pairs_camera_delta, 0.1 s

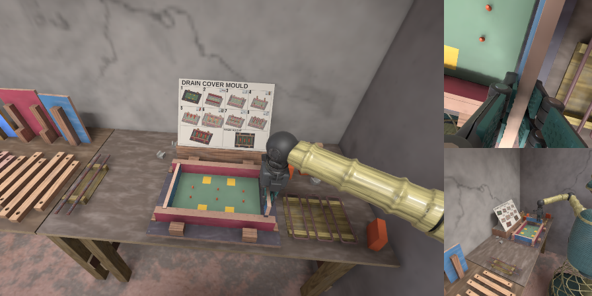R 158 170 721, -3 75 66, 100 7 -4, 13. Base. Camera 1492, 3 -74 -67

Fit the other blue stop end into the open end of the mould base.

position x=+0 y=+3 z=+4 rotation rx=+0.0 ry=-0.3 rz=-0.3 grip=-5 | base forward=+0 left=+0 turn_left=+0.0
